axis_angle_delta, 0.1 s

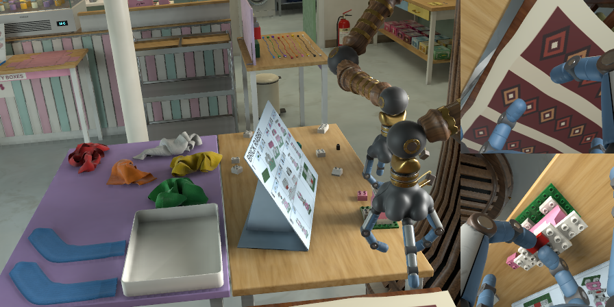R 349 320 106, 2 1 -100, 99 -11 2, 10, tips 0 -15 162, 121 0 175, 0 15 162, -117 0 177. L 451 706 158, 0 0 -100, -99 15 0, 53, tips 0 36 166, 146 0 158, 0 -36 166, -146 0 158. Base. Camera 858 1739 909, -2 -91 -41, -99 6 -8

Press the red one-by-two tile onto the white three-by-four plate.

right position: 0.0 0.0 0.6; rotation: -0.21 0.98 0.00 0.8; gripper: 1.7; thumb: 0.0 -0.2 0.0; index: 0.3 0.0 -0.2; middle: 0.0 0.4 0.0; ring: -0.4 0.0 -0.2
left position: 0.0 0.0 0.0; thumb: 0.0 0.0 0.0; index: 0.0 0.0 0.0; middle: 0.0 0.0 -0.1; ring: 0.0 0.0 0.1
base: 0.0 0.0 0.0
